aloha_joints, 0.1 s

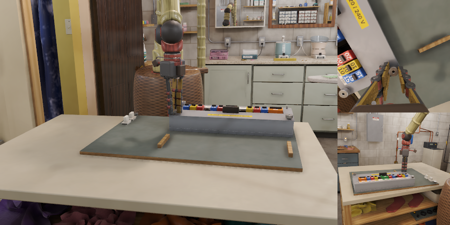R joints 6 16 35 90 0 39 -50, 589 -54 96, 0 0 -100, 70 -72 0, 22. Torso joints 277. Camera 1852 -234 410, -96 12 -25, 13 99 -3
[0.100, 0.286, 0.603, 1.571, 0.004, 0.677, -0.872, 0.17, 0.277]

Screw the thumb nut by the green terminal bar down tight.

[0.099, 0.284, 0.604, 1.574, 0.002, 0.675, -0.312, 0.13, 0.277]
